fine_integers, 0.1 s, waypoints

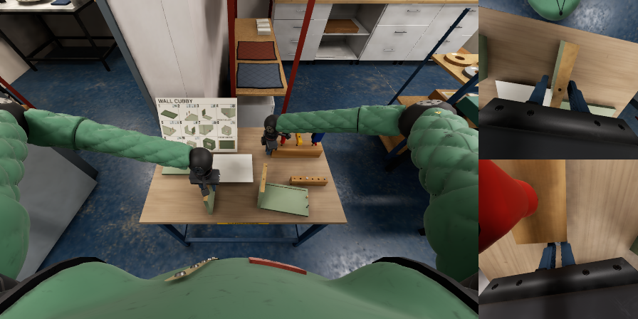R 764 -160 43, 0 0 -100, -99 -16 0, 11. L 492 133 138, 0 0 -100, 4 100 0, 39. Base. Head 0 54. Camera 138 1 857, 57 0 -82, 0 -100 0
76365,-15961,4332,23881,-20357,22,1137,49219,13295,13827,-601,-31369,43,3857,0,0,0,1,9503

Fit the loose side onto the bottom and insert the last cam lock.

76383,-15969,4317,23980,-20252,33,37,49236,13311,13848,-589,-31379,52,0,1,-74,-3,-32,9469
